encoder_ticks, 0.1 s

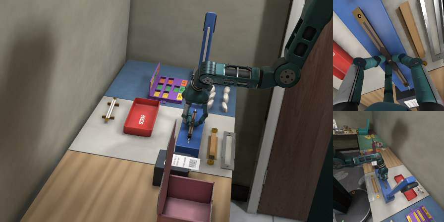R joints -26 6 83 -39 -74 -109, 436 76 91, 1 0 -100, -78 63 -1, 18, tips 0 -17 151, 16 9 152, -14 8 151. Torso joints 835. Base. Camera -256 1691 938, 40 -81 -42, -87 -49 11
1754,2118,2995,1608,1209,803,18,0,-17,151,16,9,152,-14,8,151,835,0,0,2048

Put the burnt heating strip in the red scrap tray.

1754,2116,3011,1611,1198,794,3,0,-15,150,9,6,149,-10,5,149,835,0,0,2048
